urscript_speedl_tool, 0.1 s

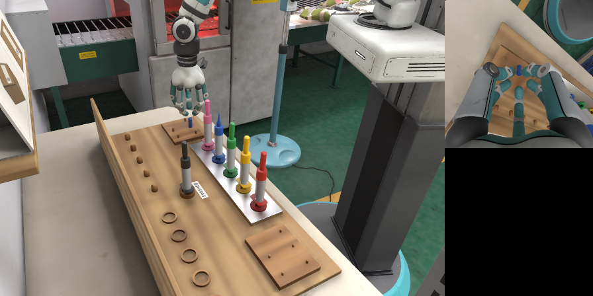R -99 498 950, 0 100 0, 15 0 -99, 30, tips 0 -23 147, 22 -7 146, 14 18 146, -13 19 146, -22 -7 147. Base. Camera 588, 1 56 83, 100 -1 0

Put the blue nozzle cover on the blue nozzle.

speedl(in_tool([-0.001, 0.005, 0.036, 0.00, 0.00, 0.53]), a=5)
rq_move(206)
set_thumb([0.000, 0.000, 0.000])
set_index([0.000, 0.000, 0.000])
set_middle([0.000, 0.000, 0.000])
set_ring([0.000, 0.000, 0.000])
set_little([0.000, 0.000, 0.000])
set_base([0.000, 0.000, 0.00])
